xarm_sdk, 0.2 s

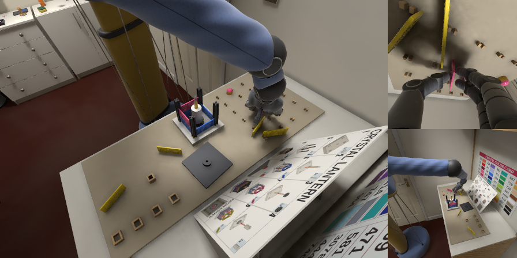R 834 -129 925, -11 53 -84, -99 -9 7, 13, tips 0 -18 177, 15 17 178, -15 17 178. Base. Camera 952 -676 1472, -41 45 -79, 80 60 -7
arm.set_servo_cartesian([833.6, -128.6, 924.6, 174.9, 32.4, -87.7])
arm.set_gripper_position(71)
arm.move_thumb(0.0, -18.2, 177.1)
arm.move_index(15.2, 16.8, 178.0)
arm.move_middle(-15.2, 17.2, 178.2)
base.move(0.0, 0.0, 0.0)

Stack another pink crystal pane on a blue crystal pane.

arm.set_servo_cartesian([834.0, -129.1, 920.0, 175.1, 32.3, -87.7])
arm.set_gripper_position(69)
arm.move_thumb(0.0, -18.2, 177.0)
arm.move_index(15.2, 16.9, 177.9)
arm.move_middle(-15.2, 17.3, 178.2)
base.move(0.1, 0.0, 0.0)
